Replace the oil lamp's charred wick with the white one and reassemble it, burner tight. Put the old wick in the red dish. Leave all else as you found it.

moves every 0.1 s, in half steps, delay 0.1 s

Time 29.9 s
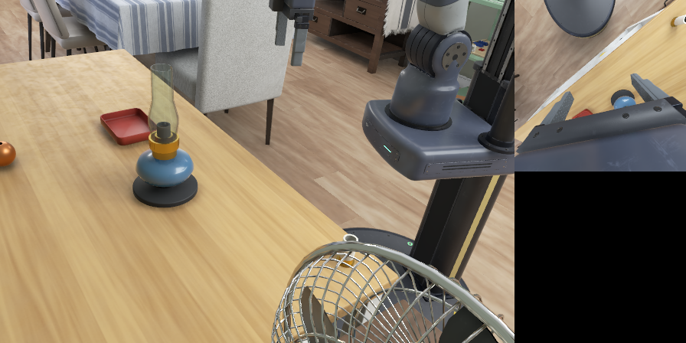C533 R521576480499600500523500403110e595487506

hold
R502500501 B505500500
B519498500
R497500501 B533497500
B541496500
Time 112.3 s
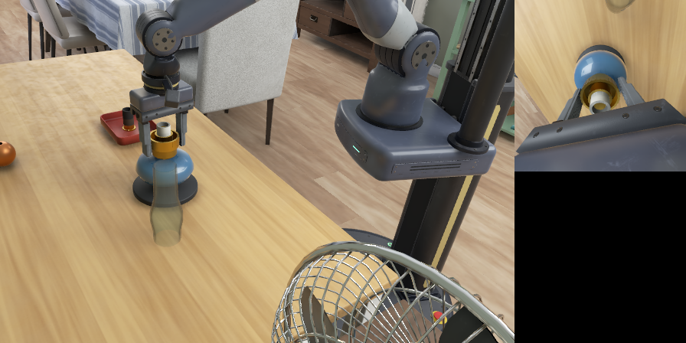C533 R463620451500600501438501422066e528517480

R502498501497398501500
R501498503500398500500
R502498501500400500500
R502498501500400500500
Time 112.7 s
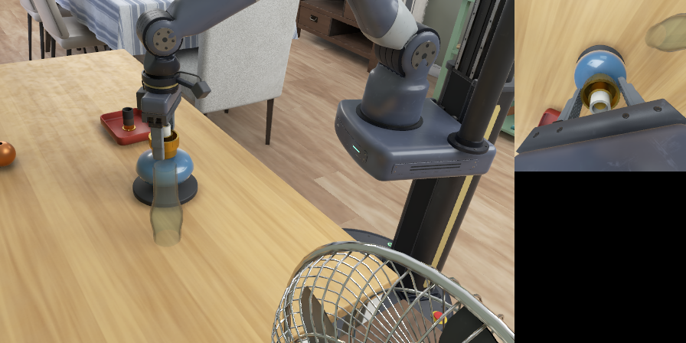C533 R463620451500600500519500402066e528517481

R503498502500398500500
R502498501500398500500
R501498503497398501500
R501498503498398499500
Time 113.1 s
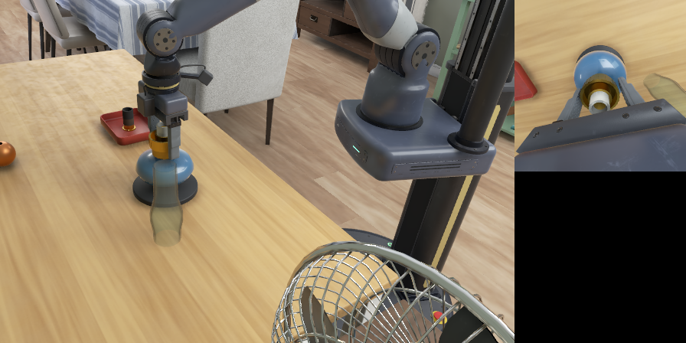C533 R463620451500600500576500435066e528517481

R501498503500398500500
R502500501499398502500
R502498501499398502500
R502498501500398500500
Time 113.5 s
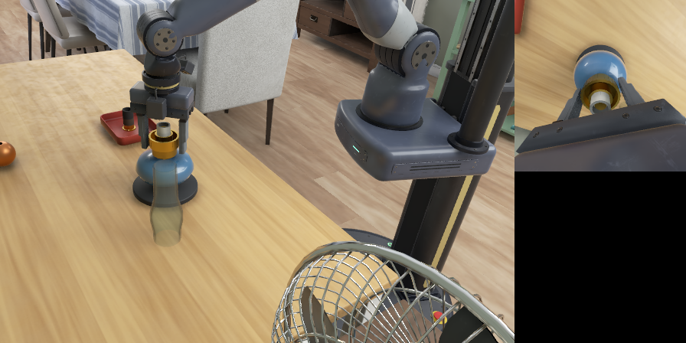C533 R463620451499600500600501506066e528517481

R502498501500398500500
R503498502500398500500
R503498502500400500500
R502498501498414499500
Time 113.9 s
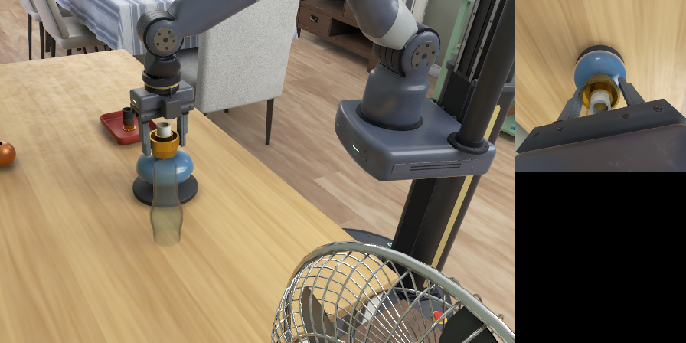C533 R463620451500600500567500574066e528517481

R501498503498432499500
R501498503499456502500
R502498501499478502486
R502498501500494500500
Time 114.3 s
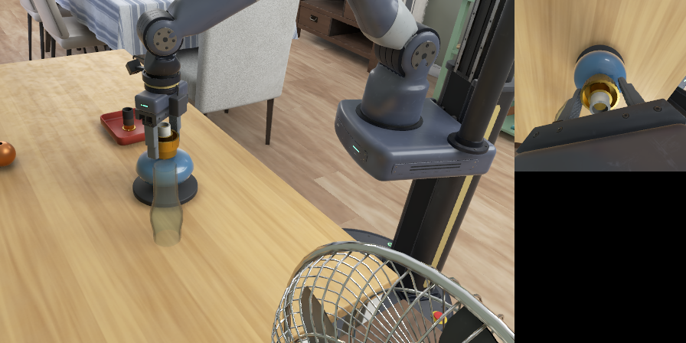C533 R463620451500600500537500593063e528517481

R502498501500508500500
R501498503500528500500
R501498503500548500500
R501498503500572500492
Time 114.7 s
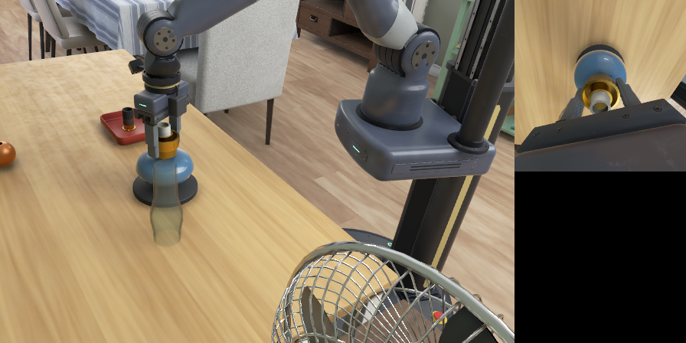C533 R463620451500600500554500584059e528517481

R501500503500592500500
R502500501502602501500
R502500501503606499500
R502500501501604498500
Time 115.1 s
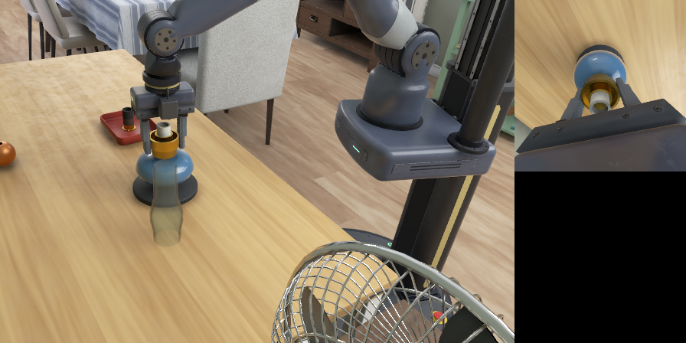C533 R463620451499600500597501526059e528517481

R502500501500606500500
R501500503500606500500
R501500503500606500500
R502500501500604500500
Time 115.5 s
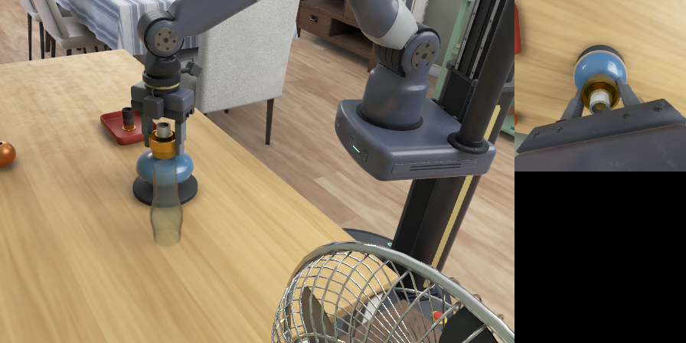C533 R463620451499600500586501449059e528517481

R502500501500604500500
R502498501500606500500
R502498501500604500500
R502500501500604500500
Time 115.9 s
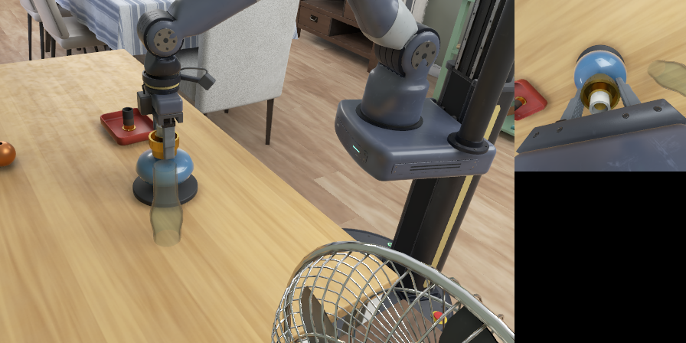C533 R463620451500600500524500403059e528517481

R502500501501604498500
R502500501501604498500
R502500501500604500500
R502500501502606501500
